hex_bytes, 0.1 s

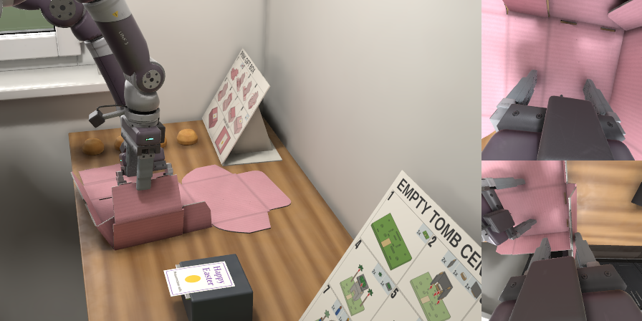R -200 673 1217, -10 99 -2, 46 3 -89, 50. L -197 803 1327, 16 90 -40, -93 0 -37, 94. Base. Camera 1673, 1 46 89, 100 -1 0

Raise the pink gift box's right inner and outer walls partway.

7FD81779D82682A7681BC8237FE7B7800800800000800800800
